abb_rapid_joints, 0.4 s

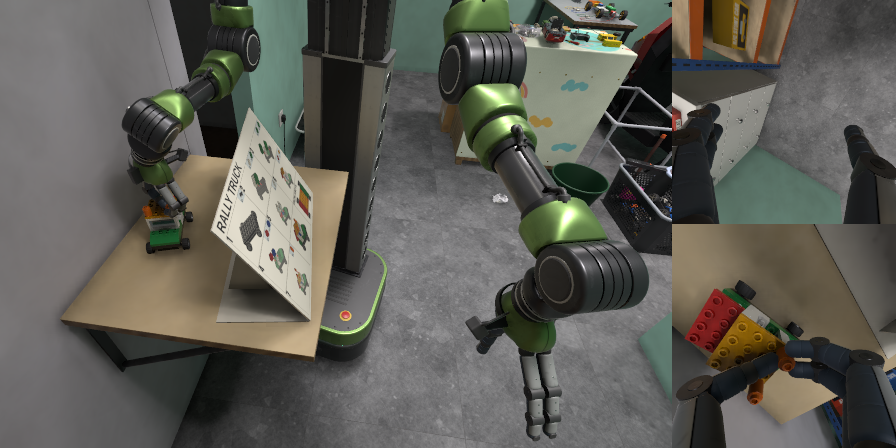R joints -5 1 90 -32 -101 -75, 457 -230 99, 3 11 -99, 23 97 11, 5, tips 0 -12 128, 12 10 129, -12 10 130. L joints 28 38 44 0 -101 0, 617 500 140, 31 16 -94, -83 -43 -34, 126, tips 0 75 145, 12 -74 147, -12 -74 147. Torso joints 835. Base. Camera 921 316 662, -69 -22 -69, -34 94 4
T_ROB_R: MoveAbsJ [-5.0,0.8,90.1,-32.2,-100.5,-74.5], vmax, fine, tool0;
T_ROB_R: g_MoveTo 5.2;
T_ROB_R: Set_thumb [0.0,-12.5,128.2];
T_ROB_R: Set_index [11.5,9.5,129.4];
T_ROB_R: Set_middle [-11.5,10.2,129.7];
T_ROB_L: MoveAbsJ [27.5,37.7,43.9,0.0,-101.3,-0.1], vmax, fine, tool0;
T_ROB_L: g_MoveTo 126.1;
T_ROB_L: Set_thumb [0.0,75.2,145.4];
T_ROB_L: Set_index [11.5,-74.1,146.5];
T_ROB_L: Set_middle [-11.5,-74.1,146.5];
Set_torso [834.8];
Set_base [0.0,0.0,0.0];

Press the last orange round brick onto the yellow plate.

T_ROB_R: MoveAbsJ [-5.0,1.0,89.2,-32.0,-100.4,-74.4], vmax, fine, tool0;
T_ROB_R: g_MoveTo 0.0;
T_ROB_R: Set_thumb [0.0,-7.4,125.6];
T_ROB_R: Set_index [11.5,6.8,128.8];
T_ROB_R: Set_middle [-11.5,5.2,127.4];
T_ROB_L: MoveAbsJ [27.5,37.8,43.7,0.0,-101.2,-0.1], vmax, fine, tool0;
